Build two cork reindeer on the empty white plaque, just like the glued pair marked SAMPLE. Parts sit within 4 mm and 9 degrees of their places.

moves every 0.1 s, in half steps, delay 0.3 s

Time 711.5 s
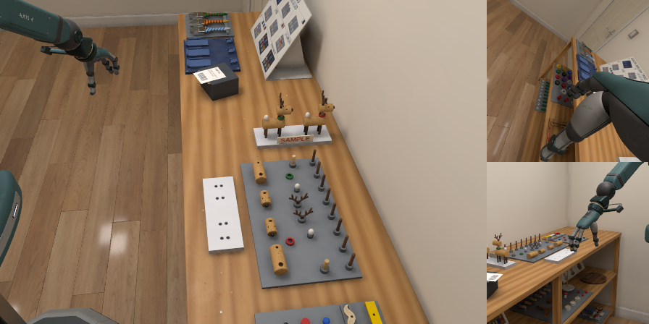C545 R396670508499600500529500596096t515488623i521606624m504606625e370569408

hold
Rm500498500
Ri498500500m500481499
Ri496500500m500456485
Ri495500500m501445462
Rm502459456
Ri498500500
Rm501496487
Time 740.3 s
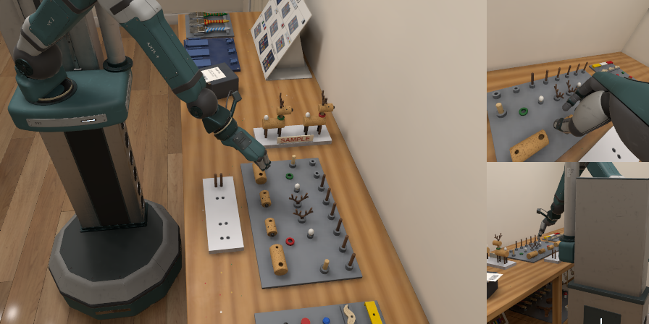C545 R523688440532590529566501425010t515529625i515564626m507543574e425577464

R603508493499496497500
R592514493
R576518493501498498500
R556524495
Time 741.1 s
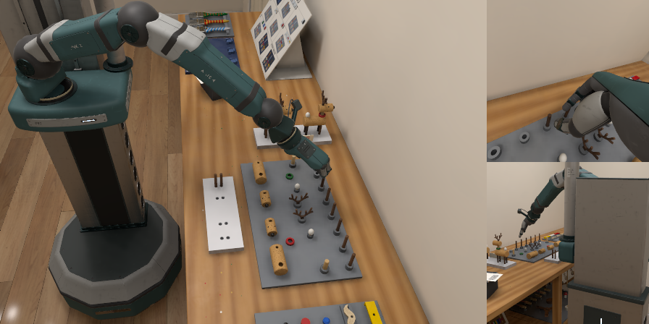C545 R556694439531590531569501428009t515530624i515564626m507543574e443604462

R498500499
hold
R502502501500500500500
R509508508500498500500
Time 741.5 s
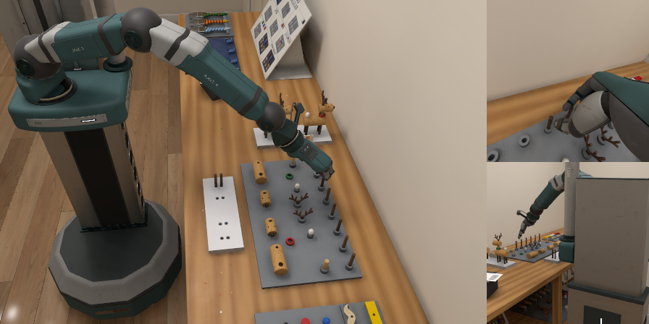C545 R556695439531590531569500428009t515530624i515564626m507543574e444606462

R515518513
R517526514500498500500
R514530512498498499500
R508528507499498497500
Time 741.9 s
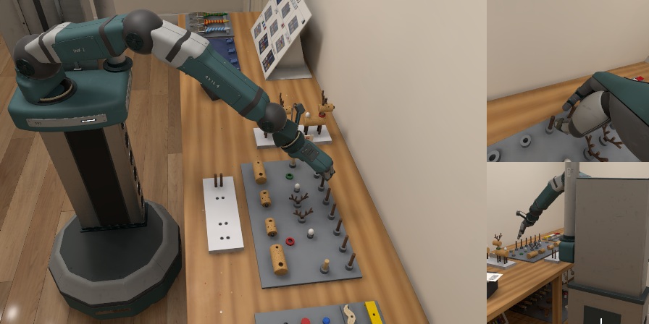C545 R559698440531590531570501429009t515530624i515564626m507543574e445608462

R502522504
R499514502
hold
hold
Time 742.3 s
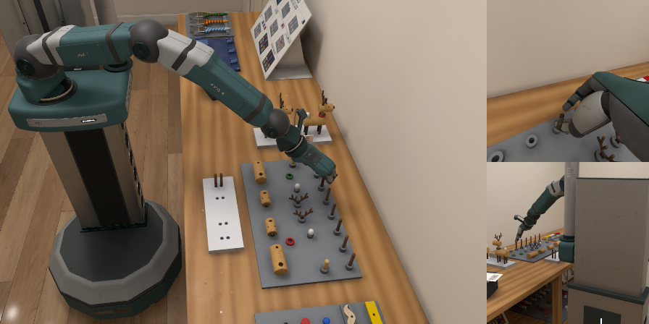C545 R560703442531590531571500429009t515530624i515564626m507543574e447613463

Rt500504500i501495500
hold
Ri501494500
Rt500503500i500494500
Rt500503500i500495500
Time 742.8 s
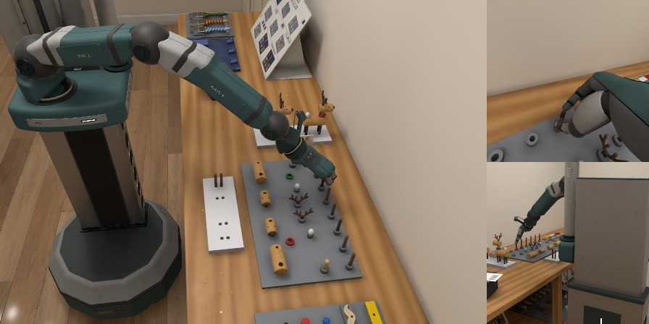C545 R560703442531590531571500429006t515532624i516562626m507543574e447614463

Rt500503501i501494500
Rt499500500i501497499
Rt500502499i501496498m500500499
R500498500i500496498m500500497
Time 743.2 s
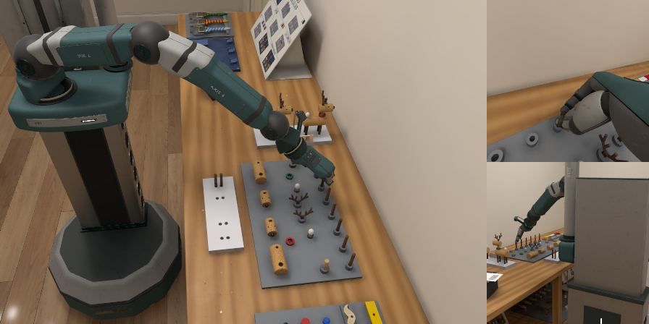C545 R560703442531590531571500429000t515535624i516556626m507543574e447614463

R500482500t501508499i500496499
R498462499m500500497
R497442498
R488432497
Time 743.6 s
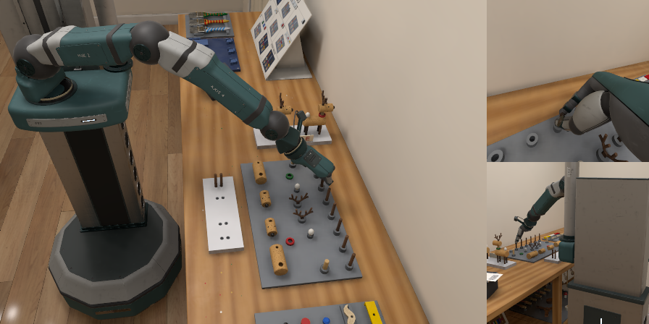C545 R560702442531590531571500429000t515533625i517551626m507543571e446613463

R455442495501502503500
R421458489499504502500
R401476487500506500500
R397488486500506500500
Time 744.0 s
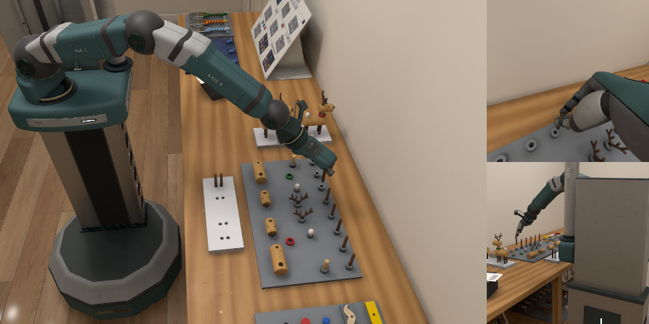C545 R556690441531590531570500429000t515535625i516553626m507543570e442601463

R397498486501506503500
R395502485501508503500
R395504485501508503500
R395508485499508502500
